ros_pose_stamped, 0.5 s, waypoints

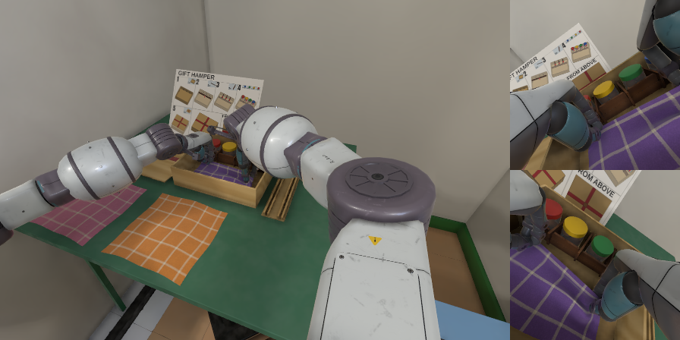R 963 29 832, -20 1 -98, 98 -8 -20, 0, tips 18 48 153, 26 64 155, 4 63 155. L 1010 203 834, 32 -3 -95, -94 8 -32, 0, tips 22 -54 151, 30 -65 153, 6 -67 153. Base. Camera 312 -190 1376, 77 22 -60, 29 -96 1
right_pose: {position: {x: 0.9626, y: 0.0292, z: 0.8323}, orientation: {x: -0.731, y: -0.675, z: 0.068, w: 0.071}}
right_gripper: {position: 0.0000}
right_thumb: {thumb_x: 0.0178, thumb_y: 0.0484, thumb_z: 0.1532}
right_index: {index_x: 0.0259, index_y: 0.0640, index_z: 0.1550}
right_middle: {middle_x: 0.0043, middle_y: 0.0628, middle_z: 0.1555}
left_pose: {position: {x: 1.0096, y: 0.2026, z: 0.8343}, orientation: {x: -0.668, y: 0.726, z: -0.121, w: 0.109}}
left_gripper: {position: 0.0000}
left_thumb: {thumb_x: 0.0216, thumb_y: -0.0539, thumb_z: 0.1509}
left_index: {index_x: 0.0300, index_y: -0.0652, index_z: 0.1533}
left_middle: {middle_x: 0.0060, middle_y: -0.0672, middle_z: 0.1534}
base: {forward: 0.0000, left: 0.0000, turn_left: 0.000}

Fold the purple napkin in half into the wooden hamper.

right_pose: {position: {x: 0.9636, y: 0.0276, z: 0.8299}, orientation: {x: -0.730, y: -0.675, z: 0.074, w: 0.078}}
right_thumb: {thumb_x: 0.0233, thumb_y: 0.0644, thumb_z: 0.1462}
right_index: {index_x: 0.0289, index_y: 0.0550, index_z: 0.1505}
right_middle: {middle_x: 0.0058, middle_y: 0.0613, middle_z: 0.1520}
left_pose: {position: {x: 1.0118, y: 0.2031, z: 0.8326}, orientation: {x: -0.670, y: 0.722, z: -0.127, w: 0.114}}
left_thumb: {thumb_x: 0.0231, thumb_y: -0.0644, thumb_z: 0.1464}
left_index: {index_x: 0.0290, index_y: -0.0587, index_z: 0.1498}
left_middle: {middle_x: 0.0060, middle_y: -0.0651, middle_z: 0.1514}
base: {forward: 0.0001, left: 0.0001, turn_left: 0.000}
